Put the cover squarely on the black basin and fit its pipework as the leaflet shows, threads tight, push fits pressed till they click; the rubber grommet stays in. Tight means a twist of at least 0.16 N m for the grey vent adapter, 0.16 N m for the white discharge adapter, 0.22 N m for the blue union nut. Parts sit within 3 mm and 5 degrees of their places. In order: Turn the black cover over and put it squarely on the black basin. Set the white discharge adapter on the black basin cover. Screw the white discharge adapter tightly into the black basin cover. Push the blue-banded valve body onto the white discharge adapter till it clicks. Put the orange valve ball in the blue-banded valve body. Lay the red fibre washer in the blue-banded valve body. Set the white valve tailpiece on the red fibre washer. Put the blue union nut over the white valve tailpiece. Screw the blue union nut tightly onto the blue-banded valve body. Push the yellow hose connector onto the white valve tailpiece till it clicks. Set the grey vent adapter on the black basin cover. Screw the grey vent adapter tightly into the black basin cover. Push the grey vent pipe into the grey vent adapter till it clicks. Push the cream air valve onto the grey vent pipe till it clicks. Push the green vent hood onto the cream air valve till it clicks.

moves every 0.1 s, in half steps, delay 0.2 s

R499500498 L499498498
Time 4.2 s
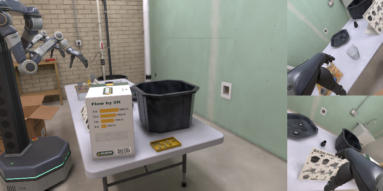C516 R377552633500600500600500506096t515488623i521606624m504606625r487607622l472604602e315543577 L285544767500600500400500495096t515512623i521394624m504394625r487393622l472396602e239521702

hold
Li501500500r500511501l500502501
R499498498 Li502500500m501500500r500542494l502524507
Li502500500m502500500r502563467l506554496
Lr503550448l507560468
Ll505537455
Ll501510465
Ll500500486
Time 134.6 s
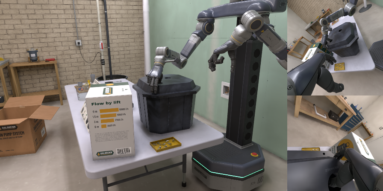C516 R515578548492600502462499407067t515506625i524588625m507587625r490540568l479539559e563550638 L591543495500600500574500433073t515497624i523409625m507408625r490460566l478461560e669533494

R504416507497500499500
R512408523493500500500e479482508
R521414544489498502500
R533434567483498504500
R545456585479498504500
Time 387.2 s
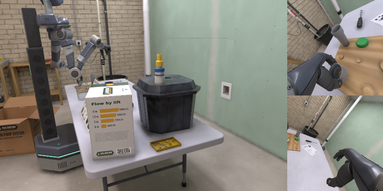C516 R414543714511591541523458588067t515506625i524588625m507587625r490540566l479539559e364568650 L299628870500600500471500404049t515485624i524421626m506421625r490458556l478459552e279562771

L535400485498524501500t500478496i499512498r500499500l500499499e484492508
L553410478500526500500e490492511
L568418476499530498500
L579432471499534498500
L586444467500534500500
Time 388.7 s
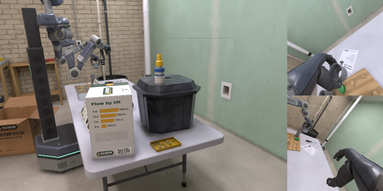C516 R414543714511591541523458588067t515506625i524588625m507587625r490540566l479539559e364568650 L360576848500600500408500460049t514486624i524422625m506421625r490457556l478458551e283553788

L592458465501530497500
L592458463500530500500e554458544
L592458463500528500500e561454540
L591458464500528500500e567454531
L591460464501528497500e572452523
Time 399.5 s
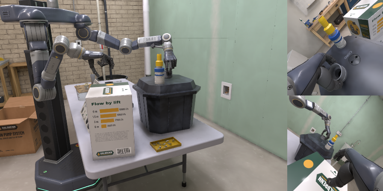C516 R448543516538591518582458538067t515506625i524588625m507587625r490540566l479539559e366568515 L537562595500600500488500599054t516488624i524419626m506419626r490459561l479460555e465520640

L496500498500410500500r500500502l500500502e455580496
L497498499500400500500r500501503e456574476
L498496501500396500500t499501500
L499498498502394499500r500500502l500500502
L499498498502394499500r500500502
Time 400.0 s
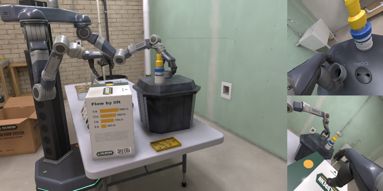C516 R448543516538591518582458538067t515506625i524588625m507587625r490540566l479539559e366568515 L537562595499600499419500559060t516490624i524416626m506415626r490459563l478460557e454539644

L499498498500392500500
L499500498501390502500l500500501
L497498499503404501500t500494500i500505500m500506500r500500501l501501501
L497498499503446501500t500489500i500511500m500512500
Lt500498500i500500499m500501499
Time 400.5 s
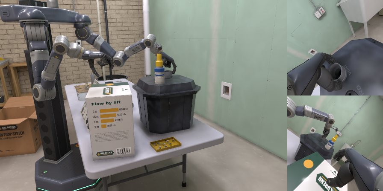C516 R448543516538591518582458538067t515506625i524588625m507587625r490540566l479539559e366568515 L537562594500600499407500463060t515491624i524416626m506415626r490460565l478460559e454541632

Lt500497500i499499500m500501499r500500498l500500499
Lr500500497l500500498
Lt500495500i500503500m500503500l500500497
Lr500500497
L498498501500514500500m500504499l500499498
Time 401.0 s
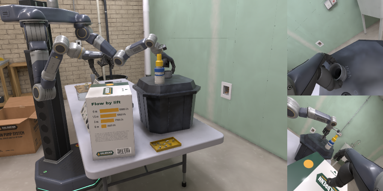C516 R448543516538591518582458538067t515506625i524588625m507587625r490540566l479539559e366568515 L537562595500600500414500449052t515486625i523419626m506419625r490460564l479461558e456539627

L498498501500554500500r500499498
L498500501500592500500e478522562
L498500501499608498500
L498498501499608498500
L498498501498606501500
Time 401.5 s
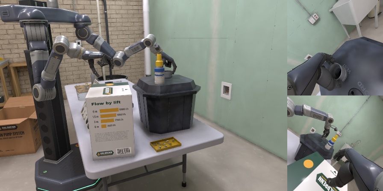C516 R448543516538591518582458538067t515506625i524588625m507587625r490540566l479539559e366568515 L537562595499600500400499496051t516486625i524420625m506420625r490459561l479460555e453542635

L498500501498606501500
L498498501497604499500
L497498499497602499500
L497498499499590498500
L497498499500578500500
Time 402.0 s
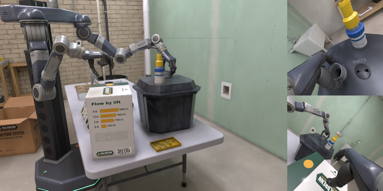C516 R448543516538591518582458538067t515506625i524588625m507587625r490540566l479539559e366568515 L537562595500600500443500582051t516486625i524420625m506420625r490459561l479460555e455537643

L497498499500568500500t499496499i499501500m500502500
L497498499500544500500t500499500i500501500m500501500
L497498499500512500500t500501500i500499500m500499500
L498498501500476500500t500502500i500498500m500498500
L497498502500446500500t500503500i500496500m500496500
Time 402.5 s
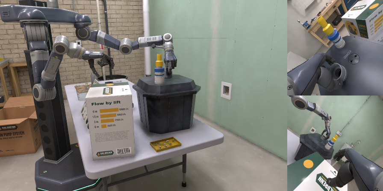C516 R448543516538591518582458538067t515506625i524588625m507587625r490540566l479539559e366568515 L537562595499600500498500600052t516487625i524420626m506420625r490459561l479460555e466520636

L497498502499430498500e459570540
L497498499499418498500
L496500498500406500500r500500502l500500502
L496498498500398500500l500501503
L499496498500396500500
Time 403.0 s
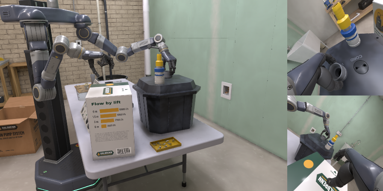C516 R448543517538591517582458538067t515506625i524588625m507587625r490540566l479539559e366568515 L537562595500600500441500581059t516490625i524416626m506416625r490459561l479460555e458534644

L499498498500394500500t499500500r499500502l500500502
L499500498500392500500
L499498498500392500500r500500502l501500501e519488448
L497498499501390502500i500501500m500501500r500501502
L497498499503418501500t500492500i500509500m500509500
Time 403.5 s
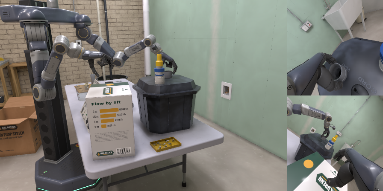C516 R448543516538591517582458538067t515506625i524588625m507587625r490540566l479539559e366568515 L537562595500600499400500494059t515491625i524416625m506416625r490459564l478460559e452543638

L497498499502464499500t500499500i500501500m500501500
Lt500496500i500502500m500502500r500500498l500500498
L497498502501500502500r500500497
Lt500495500i499502500m500502500r500500497l500500497
Lm500502500r500500497
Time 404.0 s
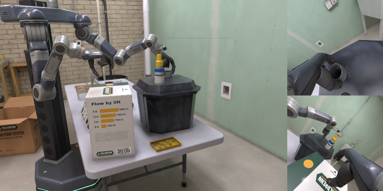C516 R448543516538591518582458538067t515506625i524588625m507587625r490540566l479539559e366568515 L537562595501600499414500449053t515488625i524419626m506419625r490460565l479461558e456539628

Lt500496499i500503499r500499498l500499498
L498500501500528500500m500503499
L498500501500574500500r500499499e481520552
L497498499498602501500
L497498499498608501500i500502500m500502500
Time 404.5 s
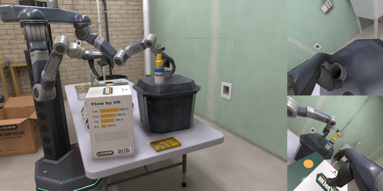C516 R448543516538591518582458538067t515506625i524588625m507587625r490540566l479539559e366568515 L537562595500600500407500464051t515487624i524420625m506420625r490459561l478460555e456540630

L497498499499608498500
L497498499499606498500
L498498501498604501500
L498498501498604501500
L497498499497598499500
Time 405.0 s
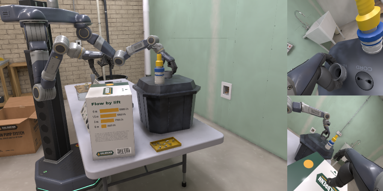C516 R448543516538591518582458538067t515506625i524588625m507587625r490540566l479539559e366568515 L537562595500600501420499560051t515487624i524420625m506420625r490459561l478460555e453541643

L497498499497586499500
L497498499500576500500
L497498499500560500500t499498500i500501500m500501500
L497496499500532500500t500499500i500501500m500501500
L497498499502498499500t500501500i500499500m500499500
